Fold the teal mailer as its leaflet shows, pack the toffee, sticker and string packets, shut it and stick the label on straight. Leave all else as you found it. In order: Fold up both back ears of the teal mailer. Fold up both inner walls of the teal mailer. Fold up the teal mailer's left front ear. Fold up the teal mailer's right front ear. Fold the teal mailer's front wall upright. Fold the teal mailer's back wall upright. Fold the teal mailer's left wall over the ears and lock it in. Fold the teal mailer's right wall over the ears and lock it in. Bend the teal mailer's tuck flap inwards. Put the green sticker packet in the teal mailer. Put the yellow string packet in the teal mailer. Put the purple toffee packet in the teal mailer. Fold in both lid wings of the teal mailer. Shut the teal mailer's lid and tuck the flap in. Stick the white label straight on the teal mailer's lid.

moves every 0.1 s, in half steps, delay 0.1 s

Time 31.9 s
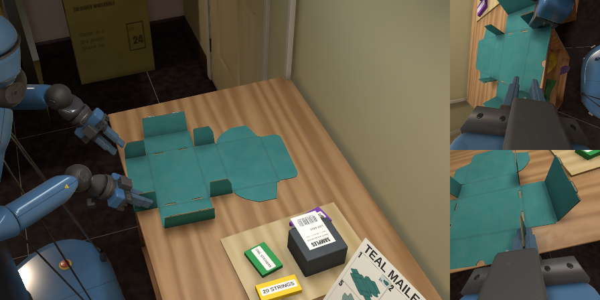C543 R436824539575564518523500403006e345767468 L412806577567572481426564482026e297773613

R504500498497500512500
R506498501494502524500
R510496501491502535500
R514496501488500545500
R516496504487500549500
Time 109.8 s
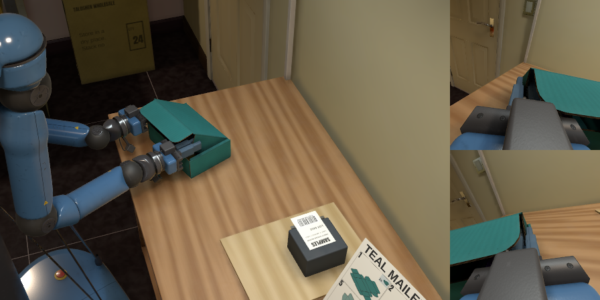C543 R472804580583502556556504417022e376777488 L441803623580501560560496420022e318779589

hold
hold
hold
hold
hold
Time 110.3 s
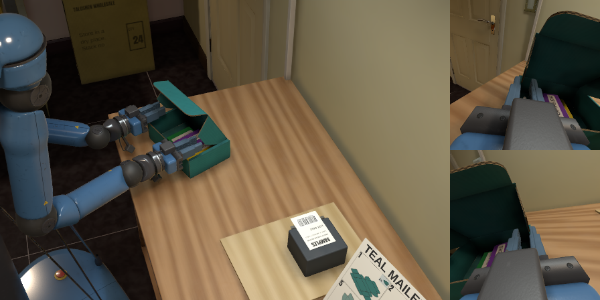C543 R472804580583502556556504417022e376777488 L441804623580502560561495421022e318779589

R500498500
hold
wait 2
R487500489492502501500 L478494480505506509500
R478502476484504502500 L458486460508512519500
R482500474480504504500 L456472452508514525500
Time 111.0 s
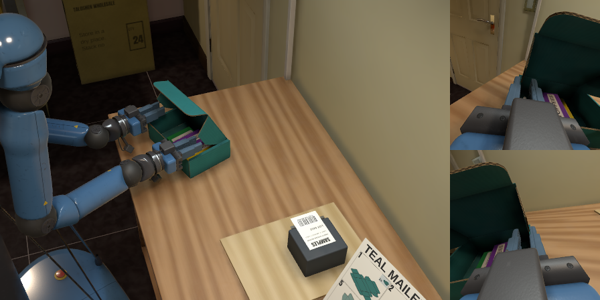C543 R470804578583505555555501416022e374777485 L438803620581505558558500419022e311778590

R494496477475506506500 L466456453507518527500
R506496478473506507500 L478448456506520525500
R514496477473504509500 L490446459504520522540
R521492474471504511500 L498446460504520522540
R525490468469504513500 L504446462504522522540
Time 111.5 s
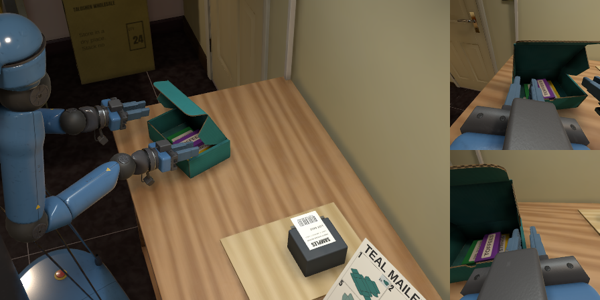C543 R470803572585524547551485416022e371776483 L431790607587522544541516410022e300776593

R534486465468504515500 L509446467504522522540
R542482464468502517540 L515446469504524522540
R558478465466500523540 L525448470502526524533
R576472467463496531540 L537450471501530526500
R586472482463490535540 L548452477501536528500
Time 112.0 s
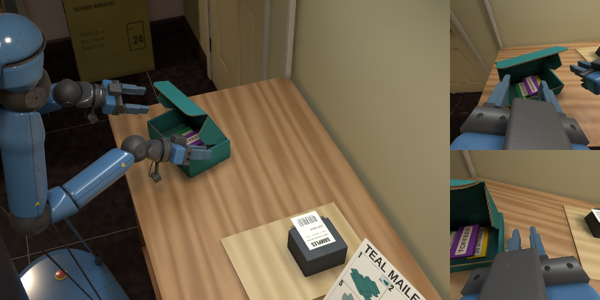C543 R483797562578552534555469422029e378778495 L435775598588541524515525404062e311778590

R591480513466482539540 L562456482499540528500
R588486545472476541539 L572462485499544530500
R567498581482470538500 L575474493501548530500
R544512609491464535500 L576486501501550530500
R520522625499460530500 L570498505499552530500
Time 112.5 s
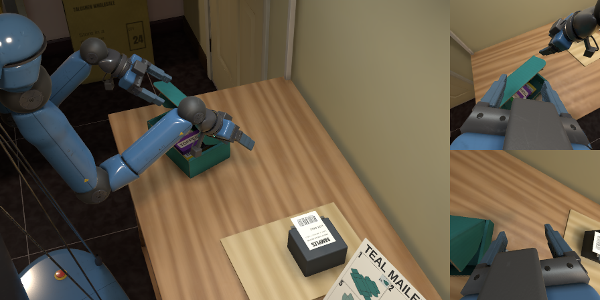C543 R505794573546583532581476446089e416773519 L454765594576564490468524408074e350775593

R501528631504458524500 L560508508499552528500
R486536629508454521500 L545516510501552526500
R476540622512450517500 L533520509502548522500
R472540604515450511500 L520520506500534516500
R471538588515452510500 L510520505501520508500
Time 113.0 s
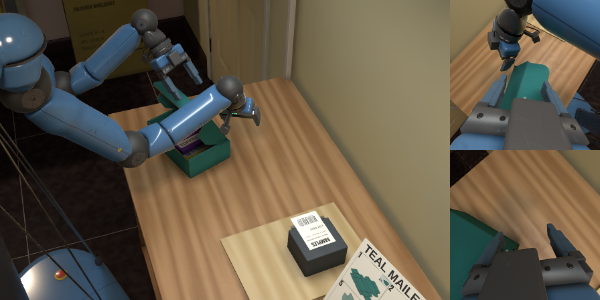C543 R503803608509587549599498486089e434759535 L467769597546580461425511434074e375762603

R469534567516454506500 L504514502502510504500
R472526543516456502500
R475524528516456502500
R478524516514462501500
R480526500508478501500
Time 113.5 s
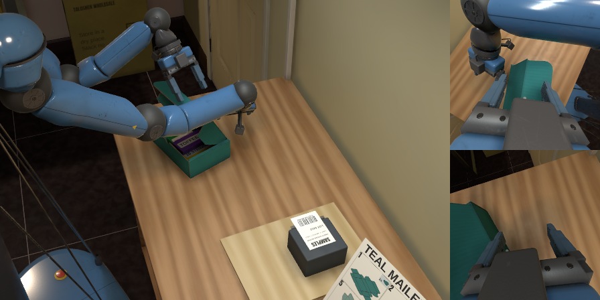C543 R496811622481578559596501530089e445744543 L468771597540582459421509440074e377761603

R481524490502492500500
R489514491
hold
hold
hold
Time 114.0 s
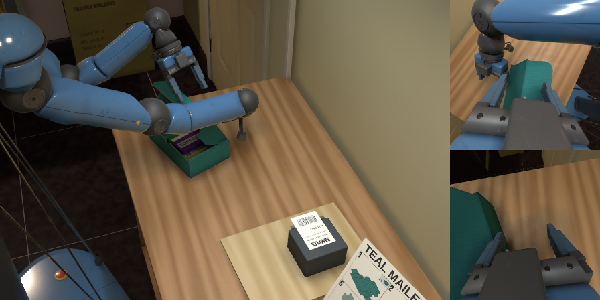C543 R493815621477577560593500536089e445745542 L468771597540582459421509440074e377761603

hold
L494514495
L485528489
L476538482
L468542477
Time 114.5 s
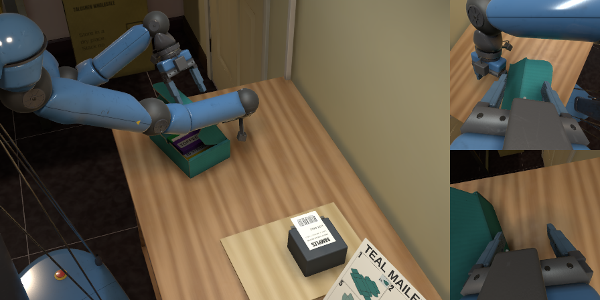C543 R494815621477577560593500536089e445745542 L466775596541582459421509440074e372764602

L468546477
L472550479
L477552484498502504500
L485552489495502506500
L498552498495500508500
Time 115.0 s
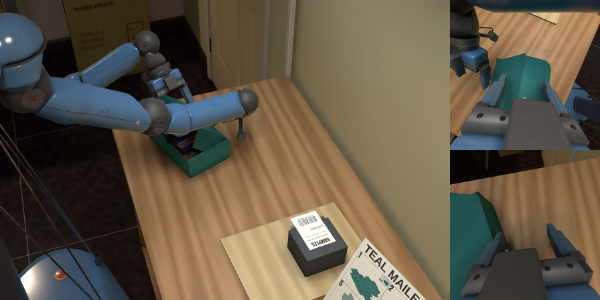C543 R493815621477577560593500536089e445745542 L459789590539582457420506440074e363770598

L509550509
L519540516500500502500
L521528516
L523520516498500502500
L521518516497500506500
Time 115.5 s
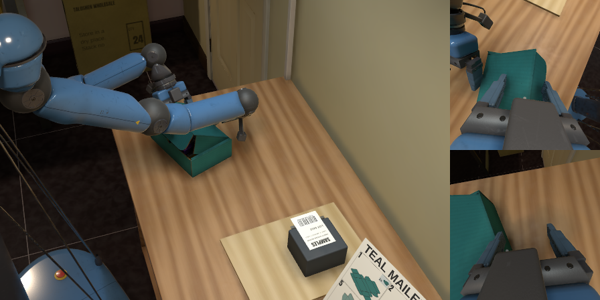C543 R493815621477577560593500536089e445745542 L462799593536582455420502440076e366768600

L513518509502498500500
L502520502507498493500
L496520498511500485500
L492522495514500481500
L491524493514500483500
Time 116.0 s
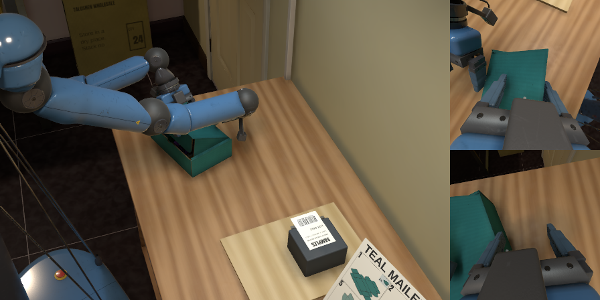C543 R493815621477577560593500536089e445745542 L463804594542581459421511440075e361771598

L491522493511500489500
L492514495
L494508495500500500500
hold
hold
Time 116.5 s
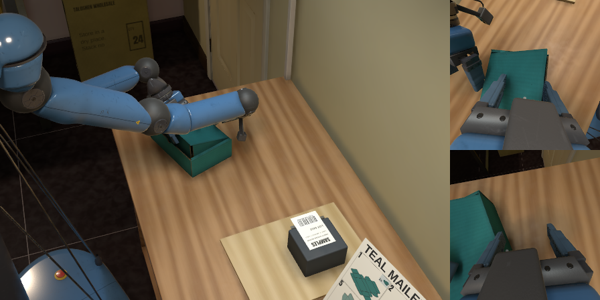C543 R493815621477577560593500536089e445745542 L462807593549580465422522441076e356773596

R515480508499506488500 L498502498488500517504
R533460511494514475460 L500502498479498530500
R545464496489522465460 L500506498477498530500
R555474475486530454460 L498512498479500528500
R567482450485536446500 L498518498484500525500
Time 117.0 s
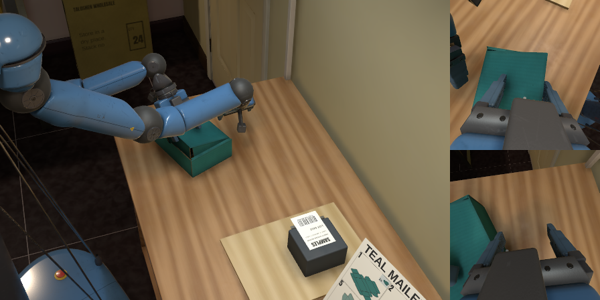C543 R501808621502583556595482524089e435756539 L462808593536582455421501439080e365768600

R577484427483538444500 L500514500488500517500
R581488405483538446460 L500516500493500509500
R581492391485538446466 L500518500
R574498381485536450500 L500518498
R568504378486534454500 L500522498
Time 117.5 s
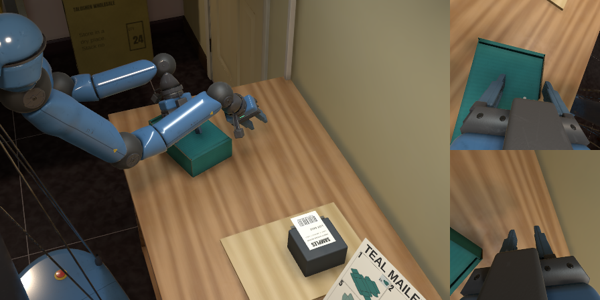C543 R521804597559574533578438499026e422767528 L462810593529581449421490439080e369766602

R562512375486534456500
R554518373486534460500
R547520372486532460500 L498512498
R541520371484532462500 L498502498
R532522373483532464500 L501480506498500504500
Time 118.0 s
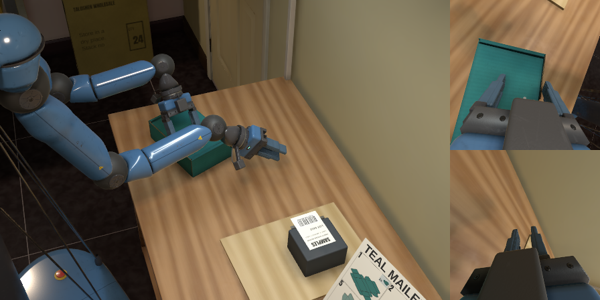C543 R536807561589546501546412489026e415773519 L462810593529581450421491439080e368767601

R522520376485532464500 L503456514500500500460
R515516383483532464500 L505450529502500496460
R510512392481534464500 L506464543504500496460
R511508411485530468500 L509476553504500496500
R512504435488520477500 L512486561505500494460
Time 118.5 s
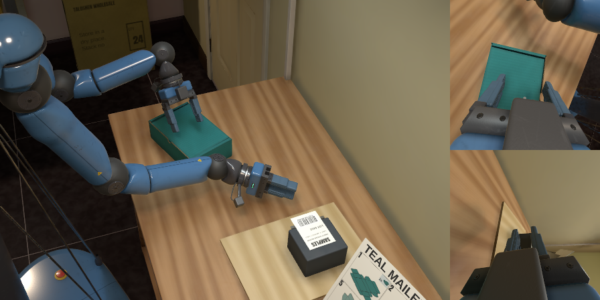C543 R541811530594512468511401495026e421771518 L463801600531582451421493439069e371764605

R510500459491514487500 L514494566505500494460
R504500482 L514494568505500494460
R501500494500502498500 L512492567505500492467
R498500498 L510492567507500493500
L507494553505500494500
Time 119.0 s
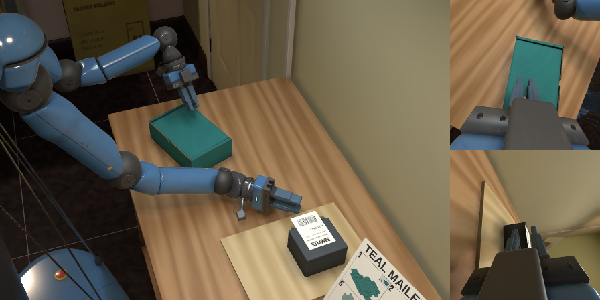C543 R543811522592501460501400499026e426769518 L467799619536582455421501439000e374760613

L505496527
hold
hold
hold
hold
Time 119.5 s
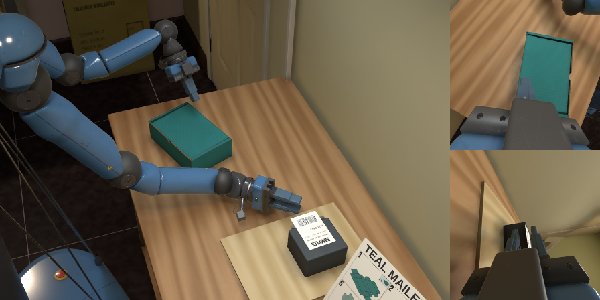C543 R543811522592502460501400499026e426769518 L468798624537582456421503439000e375759615

R506500482
R513500465
R516500457
R514500459
R506500476
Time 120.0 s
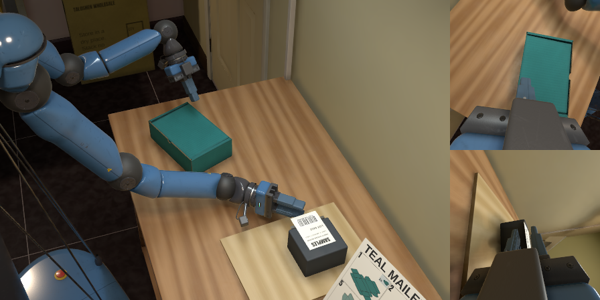C543 R545811515592501460501400499026e427769515 L468799624537582456421503439000e375759615

R501500494
hold
R500498500500500500474
hold
hold
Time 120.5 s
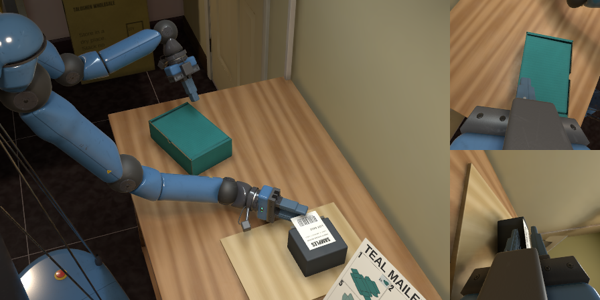C543 R546811513592502460501400499026e427769515 L468799624537582456421503439000e375759615

hold
hold
hold
R498498502
R495488514
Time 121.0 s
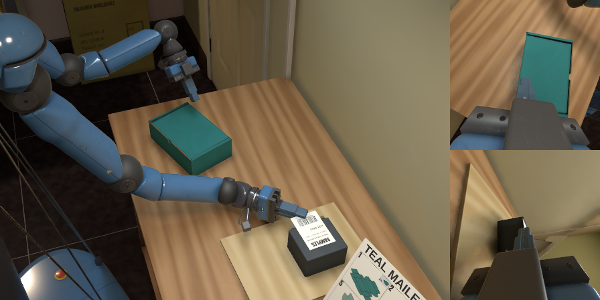C543 R546811513592501460501400499000e427769515 L468799624537582456421503439000e375759615

R490478525
R488468523
R492460517
R495458514
R495462512
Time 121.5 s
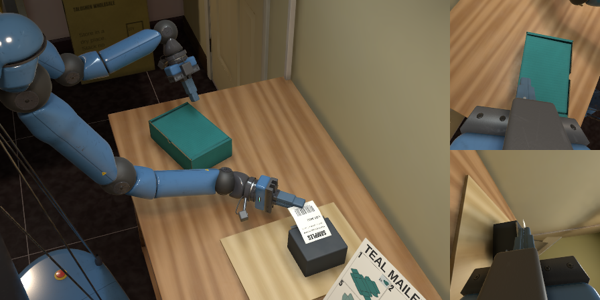C543 R544803518592502460501400499000e421772515 L468798624537582456421503439000e375759615

R497478506
hold
hold
hold
R486500521503472510500
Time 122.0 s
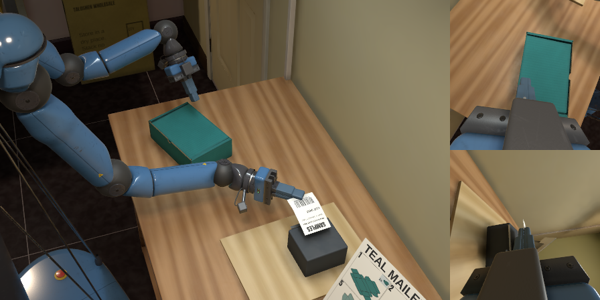C543 R544799519592502460502400499000e419772515 L468798624537582456421503439000e375759615

R470500541504446520500
R455494550504448517500
R451488554505458513500
R450488555503464510500
R451490554501468508500
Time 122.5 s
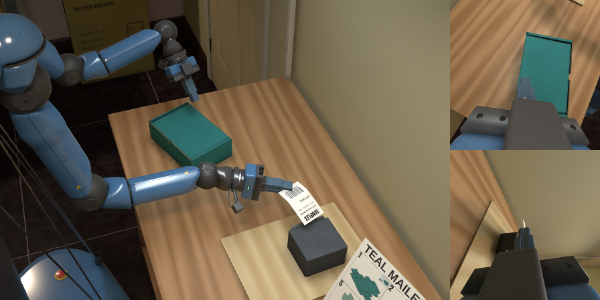C543 R534798531599517499517401499000e400778506 L468798624537582456421503439000e375759615

R449490553501470508500
R444488559503470510500
R438486562503470510500
R427486569503466510500
R420486579503464512500
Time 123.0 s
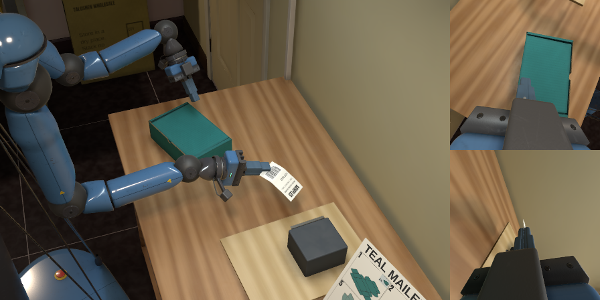C543 R518795547593525527525403502000e388779502 L468798624537582456421503439000e375759615

R416484582503464512500
R416484584503462512500
R414484582505462515500
R414484580505462515500
R412484580503462514500
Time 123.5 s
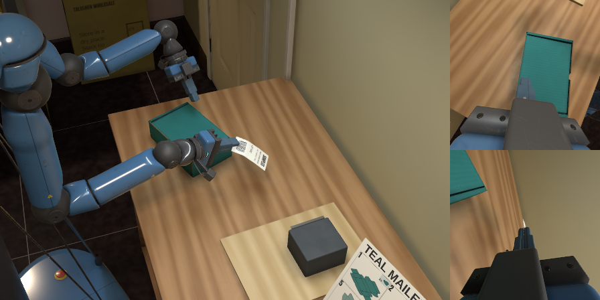C543 R495790570574534558535407510000e380779498 L468799624537582456421503439000e375759615

R412484582503460514500
R410488582504456517500
R410492580504450517500
R412500576504444520500
R419510567504440522500
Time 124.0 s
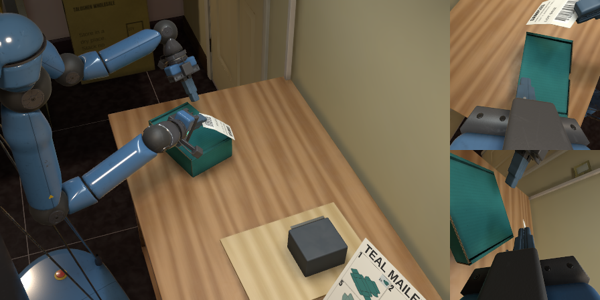C543 R470786592539539583541412522000e383779499 L468798624537582456421503439000e375759615

R446520541504448518500
R472524517503462512500
R489518505501480508500
hold
hold
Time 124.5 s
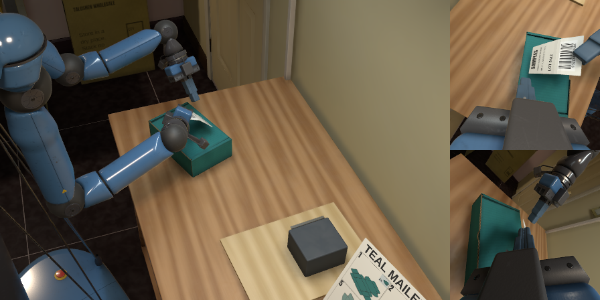C543 R460791600503539592542416534000e390779504 L468799624537582456421503439000e375759615

hold
R494520497 L499504494
R491540493 L499510488
R491546491 L499512486502498500500
R491546491 L499512486
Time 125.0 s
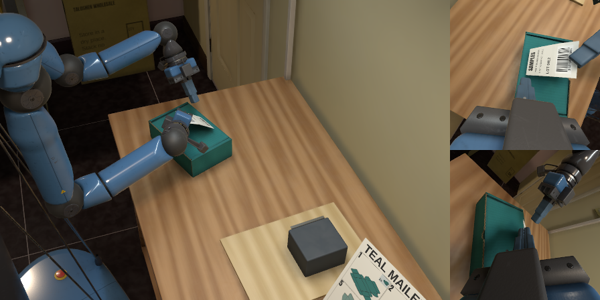C543 R458796599503539592542416534000e388779503 L468800623537582456421503439000e374760613

R489546491 L499512486
R491542491 L504510482
R494526495 L517514468
L533518451
L540520444
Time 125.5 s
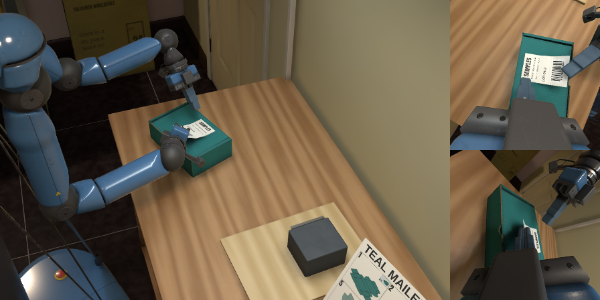C543 R456806597503539592542416534000e386779501 L470804616537582457421503438000e376760610

L537520447
L521526468
L505530490
L498524500
R498500500500498500513 L498516502
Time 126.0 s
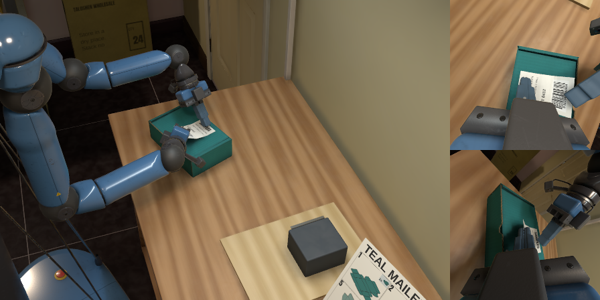C543 R456806597503539592542416534000e386779501 L477811607537582457421503438000e379758607

R498500500
hold
hold
R500500500500500500500
hold
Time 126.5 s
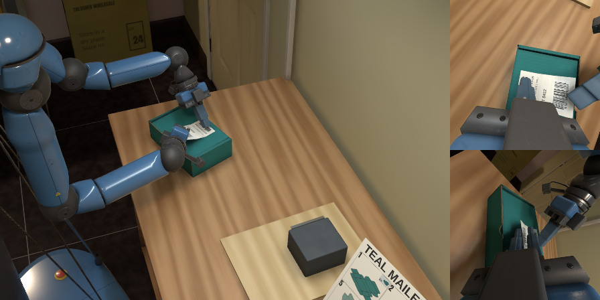C543 R456806597503539592542416534013e386779501 L477811607538582457421504438000e379758607

R500500500
R485496489
R468496475
R463504470
R464516472
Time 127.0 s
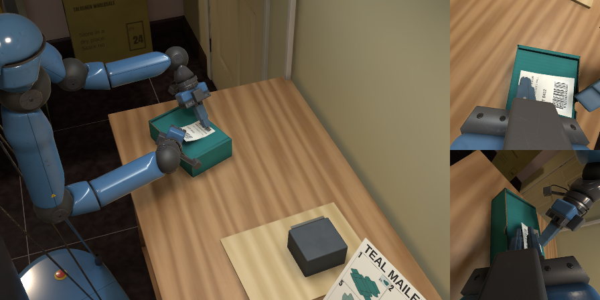C543 R451805593503539592542416534013e380779498 L477811607538582457421504438000e379758607

R470528475
R476538482
R489546491
R500548500 L498514500
R507534507 L494514497
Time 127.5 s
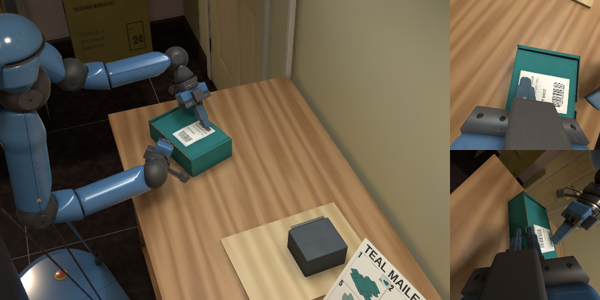C543 R445815588503539592542416534013e375778495 L477811607538582457421504438000e379758607

R509516507 L489514493
R508504505 L474514481
L461514470
L453514463
L453514463
